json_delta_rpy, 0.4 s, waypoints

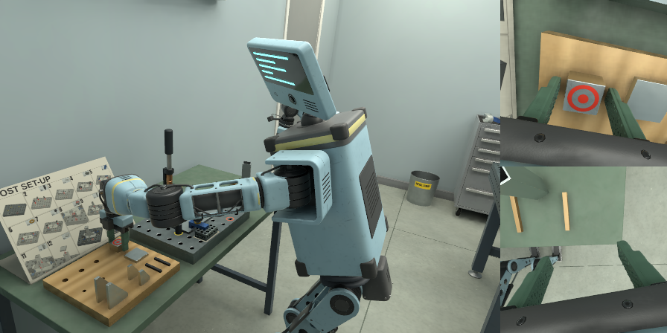R 346 -436 208, 14 2 -99, 14 -99 0, 81. L 609 346 18, 0 0 -100, -100 7 0, 56. Base. Camera -217 1086 719, 40 -85 -35, -89 -45 6

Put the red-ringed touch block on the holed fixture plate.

{"left": {"position": {"x": 0.0, "y": -0.1, "z": -2.3}, "rotation": {"roll": 0.0, "pitch": 0.0, "yaw": -0.5}, "grip": 0.15}}
